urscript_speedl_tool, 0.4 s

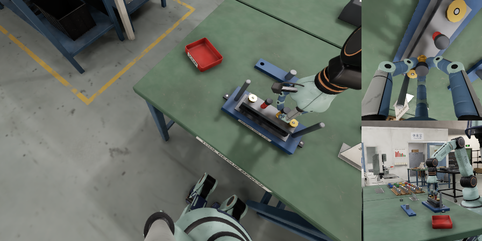R 323 433 196, 1 100 -1, 61 0 79, 17, tips 0 -16 146, 14 9 146, -14 8 146. Base. Camera 534, 0 93 36, 100 0 0

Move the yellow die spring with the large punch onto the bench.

speedl(in_tool([-0.001, 0.000, -0.034, 0.00, 0.00, 0.00]), a=5)
rq_move(252)
set_thumb([0.000, 0.005, -0.003])
set_index([-0.006, -0.006, -0.001])
set_middle([0.004, -0.001, -0.003])
set_base([0.000, 0.000, 0.000])
